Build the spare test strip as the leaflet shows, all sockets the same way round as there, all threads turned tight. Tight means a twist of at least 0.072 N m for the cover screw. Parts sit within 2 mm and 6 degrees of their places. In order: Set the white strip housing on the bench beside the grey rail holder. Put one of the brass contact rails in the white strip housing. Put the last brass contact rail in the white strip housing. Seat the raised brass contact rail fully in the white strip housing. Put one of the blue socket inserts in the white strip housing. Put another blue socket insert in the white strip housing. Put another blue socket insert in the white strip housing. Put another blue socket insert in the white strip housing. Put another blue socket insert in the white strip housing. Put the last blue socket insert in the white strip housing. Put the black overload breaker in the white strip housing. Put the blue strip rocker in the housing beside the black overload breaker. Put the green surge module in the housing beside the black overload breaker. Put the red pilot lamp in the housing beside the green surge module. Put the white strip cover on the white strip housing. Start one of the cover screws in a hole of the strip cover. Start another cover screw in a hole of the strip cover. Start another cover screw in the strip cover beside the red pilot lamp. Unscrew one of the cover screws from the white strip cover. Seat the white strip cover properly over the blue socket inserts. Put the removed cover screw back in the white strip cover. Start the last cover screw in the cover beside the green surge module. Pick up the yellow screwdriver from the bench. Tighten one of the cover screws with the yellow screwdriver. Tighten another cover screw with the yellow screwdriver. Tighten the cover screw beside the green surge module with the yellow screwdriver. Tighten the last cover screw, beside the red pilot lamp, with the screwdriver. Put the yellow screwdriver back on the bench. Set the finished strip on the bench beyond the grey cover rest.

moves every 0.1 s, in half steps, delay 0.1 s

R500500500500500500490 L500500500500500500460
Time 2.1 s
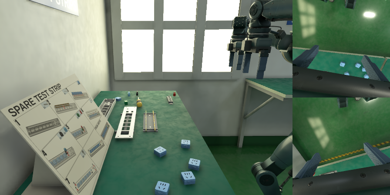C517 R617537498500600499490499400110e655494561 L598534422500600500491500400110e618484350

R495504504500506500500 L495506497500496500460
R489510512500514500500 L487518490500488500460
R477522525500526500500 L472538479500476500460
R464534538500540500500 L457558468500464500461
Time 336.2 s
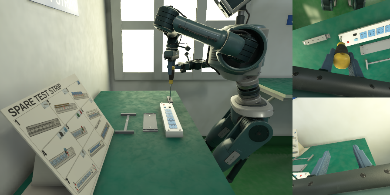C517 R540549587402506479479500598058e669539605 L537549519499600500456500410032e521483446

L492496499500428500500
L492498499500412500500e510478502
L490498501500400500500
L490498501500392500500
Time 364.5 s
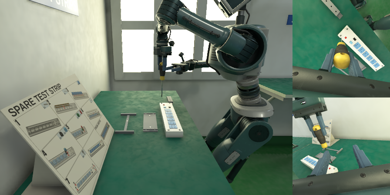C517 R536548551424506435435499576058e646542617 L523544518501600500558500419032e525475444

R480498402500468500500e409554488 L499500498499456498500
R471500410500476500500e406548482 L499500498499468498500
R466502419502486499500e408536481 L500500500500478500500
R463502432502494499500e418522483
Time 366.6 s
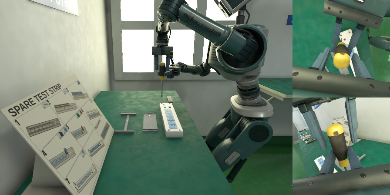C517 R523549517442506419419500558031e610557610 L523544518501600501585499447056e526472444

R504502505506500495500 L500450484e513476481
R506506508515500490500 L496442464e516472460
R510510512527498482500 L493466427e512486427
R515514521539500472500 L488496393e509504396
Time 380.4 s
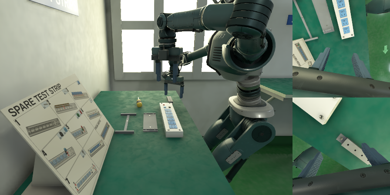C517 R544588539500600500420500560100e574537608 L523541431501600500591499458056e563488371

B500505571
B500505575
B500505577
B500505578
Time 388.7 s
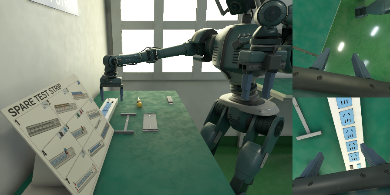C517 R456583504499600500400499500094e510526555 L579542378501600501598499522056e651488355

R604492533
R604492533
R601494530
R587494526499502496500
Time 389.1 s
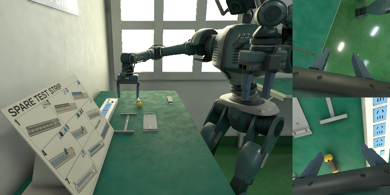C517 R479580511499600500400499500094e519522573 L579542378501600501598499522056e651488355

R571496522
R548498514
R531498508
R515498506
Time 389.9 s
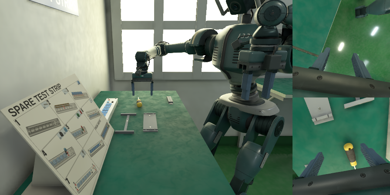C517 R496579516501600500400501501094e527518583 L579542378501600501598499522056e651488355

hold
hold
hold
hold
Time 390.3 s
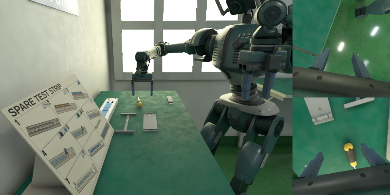C517 R496579516501600500400501501094e527518583 L579542378501600501598499522056e651488355

hold
hold
hold
hold
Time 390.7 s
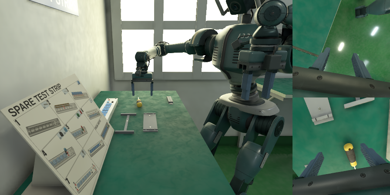C517 R496579516501600500400501501094e527518583 L579542378501600501598499522056e651488355

done
